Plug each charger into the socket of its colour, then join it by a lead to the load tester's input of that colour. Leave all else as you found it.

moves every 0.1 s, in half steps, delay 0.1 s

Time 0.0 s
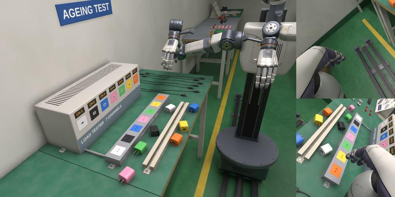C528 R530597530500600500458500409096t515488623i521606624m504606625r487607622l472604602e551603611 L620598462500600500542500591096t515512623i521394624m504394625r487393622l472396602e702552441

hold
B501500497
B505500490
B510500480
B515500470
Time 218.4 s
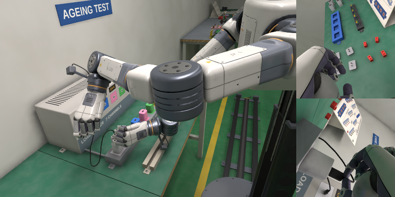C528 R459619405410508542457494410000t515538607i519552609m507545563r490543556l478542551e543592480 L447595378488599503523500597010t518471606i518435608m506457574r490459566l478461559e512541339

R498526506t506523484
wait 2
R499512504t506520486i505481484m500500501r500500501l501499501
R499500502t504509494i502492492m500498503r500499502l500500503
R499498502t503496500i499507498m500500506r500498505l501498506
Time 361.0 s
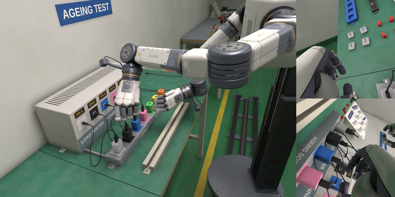C528 R500617451412532536462499407010t518529607i518565608m506543574r490540566l478539559e567594537 L473595395488599501512500599010t518471606i518435608m507456574r490460566l479461559e547542370

R533498487489494459500e491490508
R534500489489494459500
R534500489489492459500
R533502487489492459500
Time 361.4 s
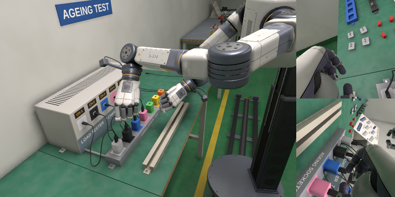C528 R507618448423558528467503406010t518529607i518565608m506543574r490540566l478539559e565592538 L473595395488599501512500599010t518471606i518435608m507456574r490460566l479461559e547542370

R531502489491492460500
R531502489491492460500
R531502489491492460500
R531504489490492457500
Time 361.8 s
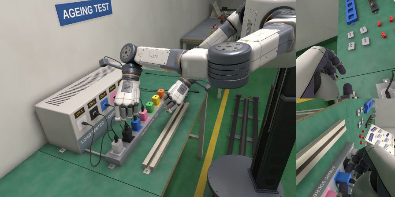C528 R514620446441578520474505404010t518529607i518565608m506543574r490540566l478539559e564591539 L473595395488599501512500599010t518471606i518435608m507456574r490460566l479461559e547542370

R530504488490492457500
R529504489489494459500
R530504488489494459500
R531506489489492459500
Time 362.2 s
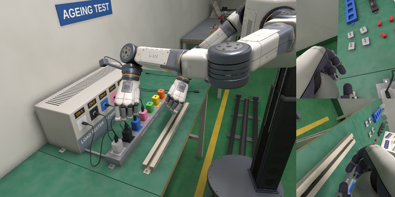C528 R521621443464593512480505402010t518529607i518565608m506543574r490540566l478539559e563590539 L473595395488599501512500599010t518471606i518435608m507456574r490460566l479461559e547542370

R530506488489492459500
R530506488491492460500
R530506488491492460500
R529506489491492463500e499498489
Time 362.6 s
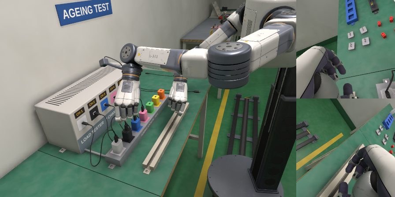C528 R528622441490599504487503401010t518529607i518565608m506543574r490540566l478539559e564590537 L473595395488599501512500599010t518471606i518435608m507456574r490460566l479461559e547542370

R523504490493494467500e492490497
R516502492494496475500e486484502
R511502496497498485500e490488503
hold
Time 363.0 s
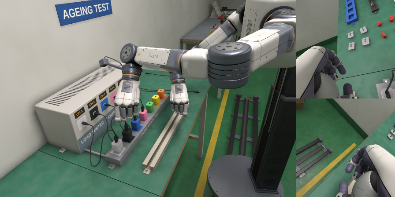C528 R533623439511599500491501400010t518529607i518565608m506543574r490540566l478539559e562589536 L473595395488599501512500599010t518471606i518435608m507456574r490460566l479461559e547542370

hold
hold
hold
B499496499
B497489496
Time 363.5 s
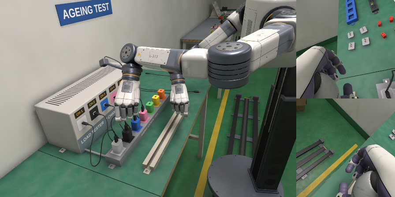C528 R534623439512599499491501400010t518529607i518565608m506543574r490540566l478539559e562588536 L473595395488599501512500599010t518471606i518435608m507456574r490460566l479461559e547542370

B494481493
B492473491
B490465488
B488459486
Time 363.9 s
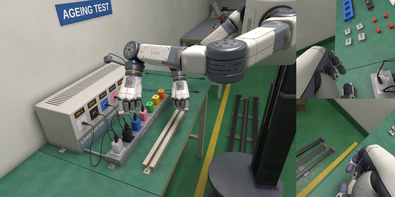C528 R537623449512599499489501401010t518529607i518565608m506543574r490540566l478539559e566588545 L475596407488599502514500599010t518471606i518435608m507456574r490460566l479461559e549542378

B486453484
B485448482
B485442480
B486438479
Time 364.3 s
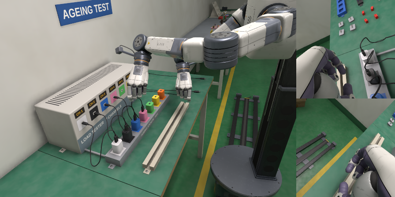C528 R545623475512599499484501401010t518529607i518565608m506543574r490540566l478539559e578588567 L481596436489599502520500598010t518471606i518435608m507456574r490460566l479461559e553542402

B486435478
B485433477
B486430477
B488430477
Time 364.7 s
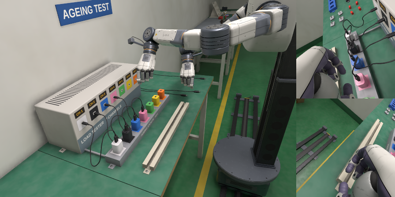C528 R555623509512599498477500403010t518529607i518565608m506543574r490540566l478539559e595588597 L488596474489599503526500597010t518471606i518435608m507456574r490460566l479461559e558542434

B489430477
B491431477
B493434478
B494438479
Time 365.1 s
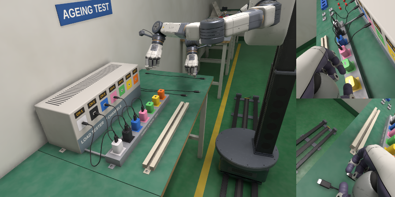C528 R567623544512599497470500405010t518529607i518565608m506543574r490540566l478539559e612588630 L498595515489599504533500594010t518471606i518435608m507456574r490460566l479461559e565542470

R500500497500500500500 B495443481
L500500497502500501500 B496448483
L500502497 B497455485
B498461487
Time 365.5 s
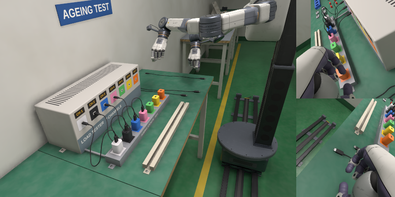C528 R576623573511599496465500406010t518529607i518565608m506543574r490540566l478539559e628588656 L506595547489599504538500593010t518471606i518435608m507456574r490460566l479461559e571542499

B499468489
B500475492
B500484494
B500492497
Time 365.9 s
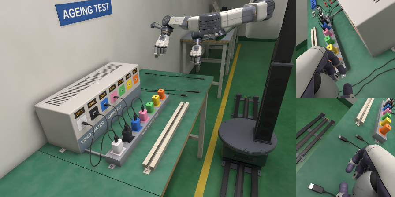C528 R582623588511599495462500407010t518529607i518565608m506543574r490540566l478539559e636588672 L511595564489599505541500591010t518471606i518435608m507456574r490460566l479461559e574542516

hold
hold
hold
hold
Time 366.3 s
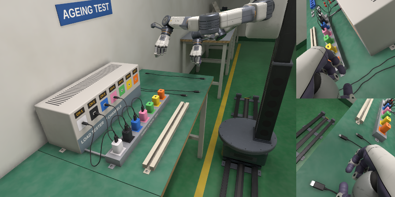C528 R582623588511599496462500408010t518529607i518565608m506543574r490540566l478539559e637588674 L511596565489599505541500591010t518471606i518435608m507456574r490460566l479461559e575542518

hold
hold
hold
R500504500
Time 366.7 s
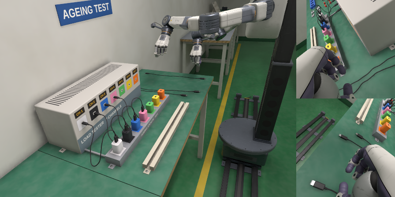C528 R582623589511599496462500408010t518529607i518565608m506543574r490540566l478539559e637588674 L511595565489599505541500591010t518471606i518435608m507456574r490460566l479461559e575542518

R502522501
R503544502
R508562503
R508570503
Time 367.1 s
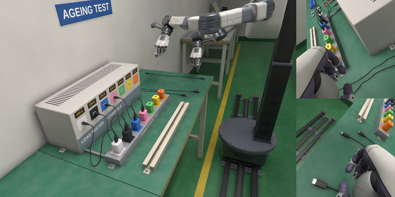C528 R582628589511599496462500408010t518529607i518565608m506543574r490540566l478539559e639590673 L511595565489599505541500591010t518471606i518435608m507456574r490460566l479461559e575542518

R506566502
R504552501
R503528502
R502512501
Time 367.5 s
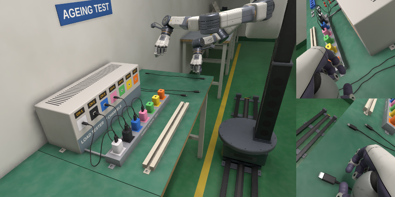C528 R583640589511599496462500408010t518529607i518565608m506543574r490540566l478539559e642594672 L511596565489599505541500591010t518471606i518435608m507456574r490460566l479461559e575542519

hold
hold
hold
R498516499500496500500
R497534498500490500500e492494494
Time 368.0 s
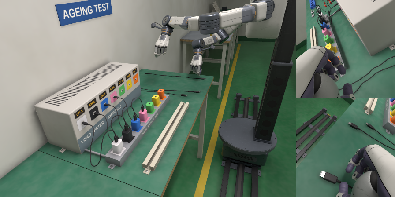C528 R583641589511599496462500407010t518529607i518565608m506543574r490540566l478539559e643594672 L511596565489599505541500591010t518471606i518435608m507456574r490460566l479461559e575542519

R497544498500488500500e485486496
R496540499499490502500e483482499
R497532500e489488501
R499522502e492492501
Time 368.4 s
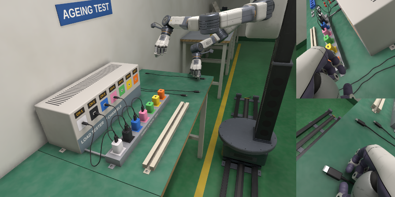C528 R583649589511599496469500405010t518529607i518565608m506543574r490540566l478539559e641592671 L511596565489599505541500591010t518471606i518435608m507456574r490460566l479461559e575542519

hold
hold
hold
Rt500504500i501495500
hold
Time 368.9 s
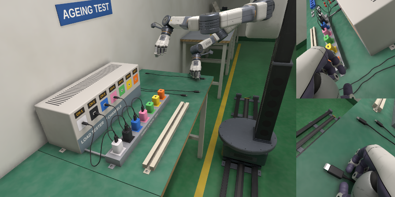C528 R583650589511599496469500405010t518529606i518565608m506543574r490540566l478539559e640591671 L511595565489599505541500591010t518471606i518435608m507456574r490460566l479461559e575542519

hold
Rt500503500i500495500
hold
Ri500496501
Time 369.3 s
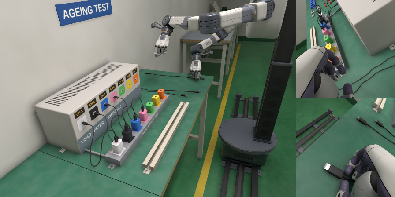C528 R583650589511599496469500405003t518533606i518559607m506544574r490540566l478539559e640591671 L511595565489599505541500591010t518471606i518435608m507456574r490460566l479461559e575542519

Rt500502501i500496501
Rt500503501i501496501
R502506501t500503500i501495500
Rt500503500
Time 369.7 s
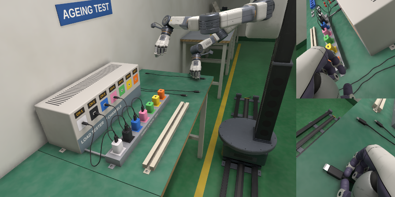C528 R583650589511599496469499405000t518536606i519554608m506544574r490540566l478539559e640591671 L511595565489599505541500591010t518471606i518435608m507456574r490460566l479461559e575542518

Rt500502498i500497498r500500499
Rt501511494i502489493m500500498r500500497l500501498
Rt503519488i504482487m500500497l501500497
Rt503521486i504480485m500500497r500500497l501501497
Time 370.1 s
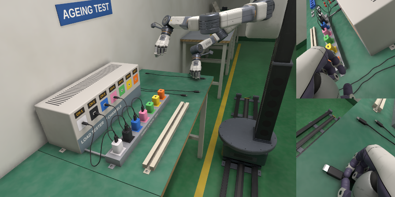C528 R583650589511599496469499405000t518538605i519552607m506544573r490540565l478539558e640591671 L511596565489599505541500591010t518471606i518435608m507456574r490460566l479461559e575542519

Rt503518489i504483488m500500497r500500497l501501498
Rt503519488i504483488m500500497r500500497l501500498
Ri504482487m500500497r500500497l500500498
Rt503520487i504481486m500500497r500500497l500500498
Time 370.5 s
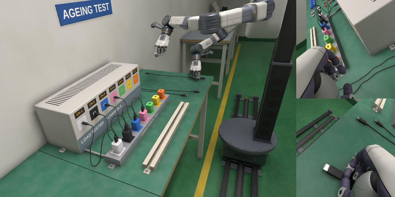C528 R583650589511599496469499405000t518538605i519552607m506544570r490540562l479540556e640591671 L511595565489599505541500591010t518471606i518435608m507456574r490460566l479461559e575542519

hold
Rt503521486m500500497r500501497l500501498
R502502501
R502496501i504480485m500500497l500501498
R502486501 L502502504
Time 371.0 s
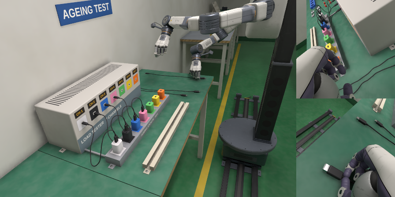C528 R583650589511599496469499405000t518538605i519552607m507544565r491541558l479541553e640591671 L511595565489599505541500591010t518471606i518435608m507456574r490460566l479461559e575542519

R503470500t503520487i504481486m500501498r499501499 L509514525
R507458495500502500500t502517490i503484489m500501498l500501499 L517528549
R527454485500512500500t501513493i502488492r499501498l500501498 L525542575
R548454471500524500500t501511494i502489493m500501499r500501499l500501499 L530550592
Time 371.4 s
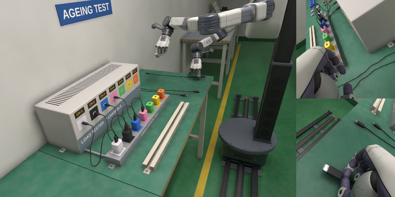C528 R583646589511599496468500405000t518538606i519551608m507545563r490541557l478542551e639590673 L512598569489599505541500591010t518471606i518435608m507456574r490460566l479461559e574543521

R565458462501532498500r500502499 L535554598500502500500e484530576
R572460457501534498500t502514492i502487491 L538554601e488528577
R572462457500534500500t502516490i503485489m500500501 L536554600e491532587
R569462457500534500500t503518489i504483488 L535556598e497536589
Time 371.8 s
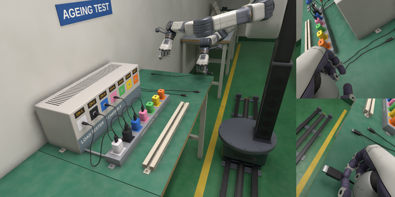C528 R594637582510599495451500413000t517538606i520551608m507545562r490543555l478542550e643593676 L519608588489599505542500591010t518471606i518435608m507456574r490460566l479461559e571549535

R560466463500530500500t503520487i504482486 L533566591e503538584
R548474471498524499500t504522485i505480484 L527572579e508538577
R529484482498514499500t504523484i505479483 L520584559e512542565
R512494491t504521485i505481484 L514588541
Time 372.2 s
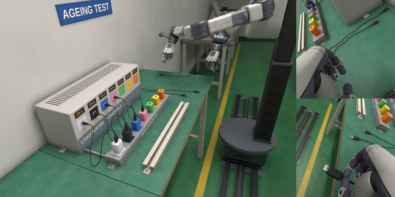C528 R606631575509599492435500424000t517538606i519551608m507545563r490543555l478542550e647598673 L525620606489599505542500591010t518471606i518435608m507456574r490460566l479461559e571556552

Rt503517489i504484488m500500499 L508582522
Rt502513493i503488492r500501499l500500499 L504568508
Rt501511494i502489493 L502540501500502500500
Rl500499500
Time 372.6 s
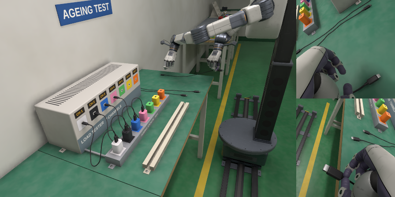C528 R608630574509599492433500426000t517538607i519551608m507545562r490543555l478543550e648599672 L527636611489599505542500591010t518471606i518435608m507456574r490460566l479461559e574564560

Rt502512493r500499501
hold
hold
L488520509500494500500
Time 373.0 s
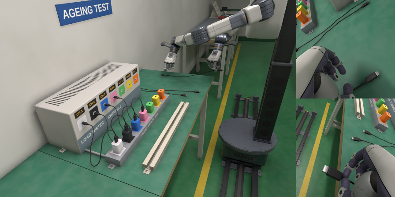C528 R608630574509599492433500426000t517538607i520551609m507545562r490543555l478542550e648599672 L527638612489599505543500591010t518471606i518435608m507456574r490460566l479461559e574565560

L478540518500490500500
L477552520500490500500
L482550516500494500500
L489542507500496500500
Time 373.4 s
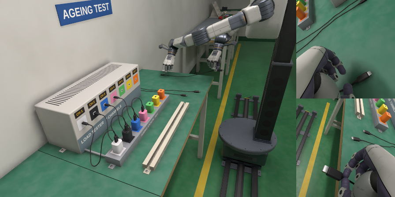C528 R608630574509599492433500426000t517538607i520551609m507545562r490543556l478542550e648599672 L524644614489599505538500593010t518471606i518435608m507456574r490460566l479461559e577569568

L496530502
L501518498
hold
hold
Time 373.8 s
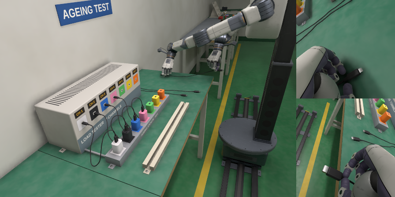C528 R608630574509599492433500426000t517538607i520551609m507545562r490543556l478542550e648599672 L522650615489599504536500593010t518471606i518436608m507456574r490460566l479461559e580572573

Lt499500500
hold
Lt499496500i500505500
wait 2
Lt500497501i500504501
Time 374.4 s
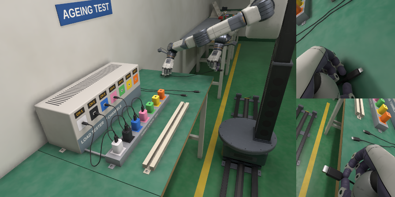C528 R608630574509599492433500426000t517538607i520551609m507545562r490543556l478542550e648599673 L522650615489599504536500593006t517468606i518439607m507456574r490460566l479461559e580572573

Li500504501
Lt500502501i500504501
L500506500500500500500t500504500i501505500
Li501505500
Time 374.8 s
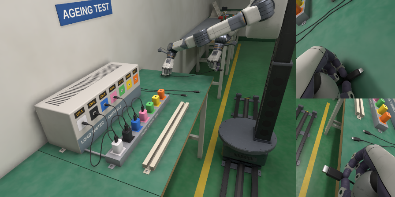C528 R608630574509599492433500426000t517538607i520551609m507545562r490543556l478542550e648599673 L522650615489599504536500593001t517466606i518443608m507456574r490460566l479461559e580572573

hold
Lt500497499i500502499
Lt502488495i502509494m500500498r500500498l500500498
Lt502480490i503516488m500500497r500500497l501500497
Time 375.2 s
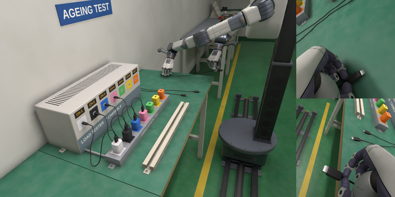C528 R608630574509599492433500426000t517538607i520551609m507545562r490543556l478542550e648599672 L522650615488599504536500593001t517468605i519447607m507456574r490460566l479461559e580572573

Lt503479489i504517488m500500497
Lt503480489i504517488m500500497r500500497l501499497
Lt503480488i504518487m500500497r500500497
Lt503479487i504519486m500500497l500500498
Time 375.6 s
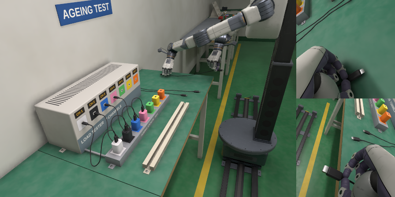C528 R608630574509599492433500426000t517538607i520551609m507545562r490543556l478542550e648599673 L523651615489599505536500593000t518464605i520449606m507456571r490460563l479461557e580572573

Lm500500497r500500497l500500498
hold
R497492508503500502500 L498500499t503478486m500500497r500500497l500499498
R494478521505498507500 L498492499
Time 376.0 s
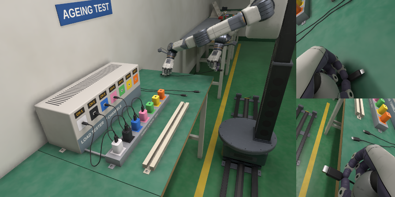C528 R608630574509599492433500426000t517538607i520551609m507545562r490543556l478542550e648599673 L523651615489599505536500593000t518463605i520449607m507456567r491460559l479460554e580572573

R492460537509496512500 L498476499i504520485m500500497r499499498l500499498
R490446548513494515500 L500458500t503479486i504519485m500499498e484474482
R491438554515492517500 L500438500t502483490i503516489m500499498r500499498e479464476
R490434558515492520500 L502416501t502487493i503512492m500499498r500499498l500499499e475456470
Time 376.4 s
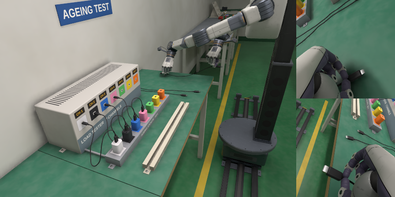C528 R606623580502600497435499424000t517538607i520551609m507545562r490543556l478542550e645595677 L522647615489599504536500593000t517463606i519449608m507456564r490459557l479459552e578570571

R489434560515492520500i502489492m500500501 L502400507500504500500t501488494i502511493e475454470
R486432563515492520500 L504390518500512500500t502487493i503512492r499498499e477446474
R488434561516492518500t502514491i502487490l501500501 L508390532500520500500t502485491i503514490e480446487
R488434561516492518500t502512493i503489492 L510388543500528500500t503483489i504516488m500500501e483444492
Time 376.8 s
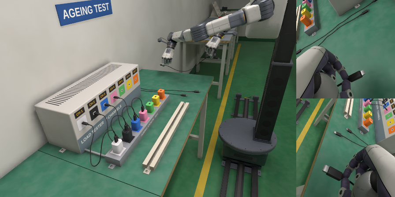C528 R603610592489599507439499421000t517538607i519551609m507545562r490543556l478542550e642587685 L523628616489599505539500592000t517463607i519449608m507455562r490458555l478458551e574560566

R489436560516494518500 L513392551498532499500t502485491i503514490r500499500e488444499
R488438557515494520500 L513394551498534499500t501488494i502511493e489442507
R490446548513494515500 L511406547500530500500
R493458538510494513500 L509422537500524500500
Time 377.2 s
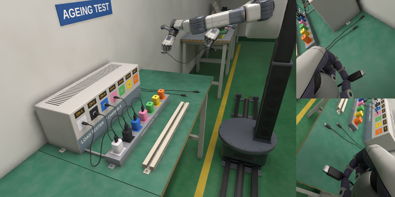C528 R601599603477596515442499418000t517538607i519551609m507545563r490543556l478542551e639577694 L525609624490599507555500584000t517463607i519449608m507455563r490457555l478458551e571549565

R493472525507496508500 L506450525500516500500i502511492
R497488513 L503476512
hold
hold
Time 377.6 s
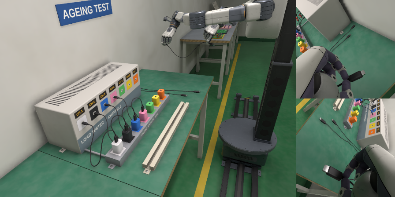C528 R599591610469593520445500416000t517538607i519551609m507545563r490543556l478542551e639573698 L527596631491599508567500575000t517463607i519449608m507455563r490457556l478458551e570544566

hold
L500500500 B500502501
B500508503
B500517507
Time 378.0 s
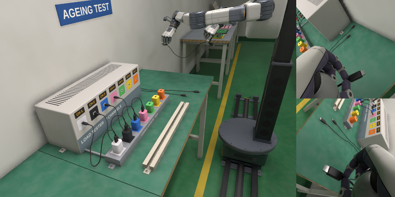C528 R599591610469593520445500416000t517538607i519551609m507545563r490543556l478542551e639573698 L526596631491599508566500575000t517463607i519449608m507455563r490457556l478458551e570544566

B500527511
L496502492501500498500 B500536514
B501544517
L498500496 B502551520
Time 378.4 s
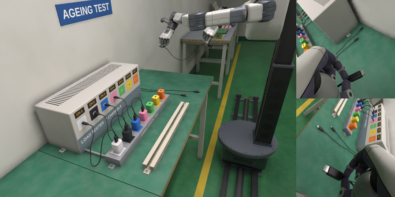C528 R593591595468593519448500414000t517538607i519551609m507545563r490543556l478542551e632573686 L520596613491599508564500577000t517463607i519449608m507455563r490457556l478458551e567544553

B503556523
B504561525
B505565526
R500500497 B507568527
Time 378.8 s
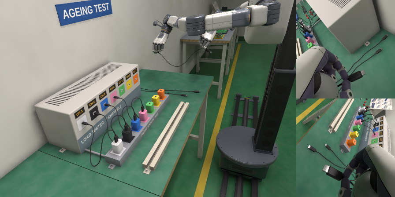C528 R582591566467593517455500411000t517538607i519551609m507545563r490543556l478542551e615573661 L507596579490599507558500581000t517463607i519449608m507455563r490457556l478458551e559544523

B508568528
B510569528
B511567527
B512565526
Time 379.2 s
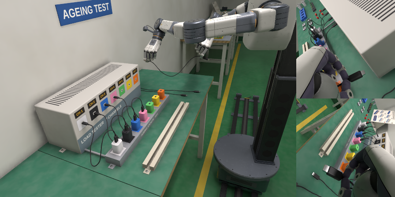C528 R569591530466593514462500407000t517538607i519551609m507545563r490543556l478542551e594573628 L494596537490599506551500586000t517463607i519449608m507455563r490457556l478458551e550544486

B513561526
B513556524
B512550521
B511543518
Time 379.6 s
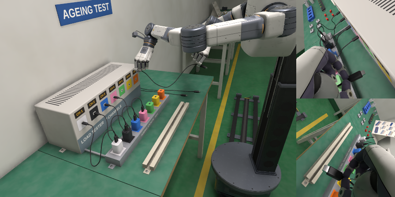C528 R558591499465593512469501405000t517538607i519551609m507545563r490543556l478542551e576573597 L482596500489599506545500589000t517463607i519449608m507455563r490457556l478458551e543544453

B510535514
B508527511
B506519508
B503510505
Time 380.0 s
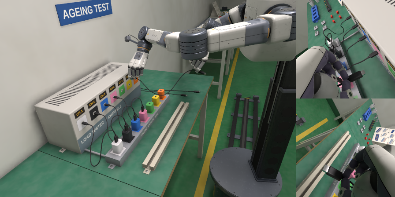C528 R552591481465593510473501404000t517538607i519551609m507545563r490543556l478542551e565573579 L477596480489599505541499591000t517463607i519449608m507455563r490457556l478458551e539544433

hold
hold
hold
hold
